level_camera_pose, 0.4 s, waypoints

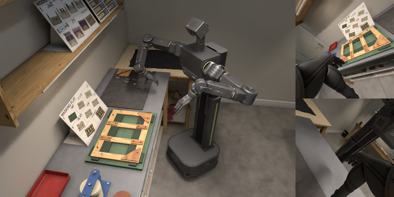R -7 1133 1719, 0 100 0, 100 0 9, 81, tips 13 -14 102, 18 92 102, 4 93 104, -11 93 100, -23 91 84. L 190 959 1153, 0 100 0, 97 0 23, 81, tips 13 10 103, 18 -89 104, 3 -90 105, -11 -90 102, -24 -88 86. Base. Camera 1243, -2 60 80, 100 3 0
R498783680500600500600500509081t500500500i500500500m500500500r500500500l500500500 L547740538500600500597500523081t500500500i500500500m500500500r500500500l500500500 B500500500

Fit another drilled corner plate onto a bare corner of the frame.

R487783689500600500593500463081t501501500l500501500
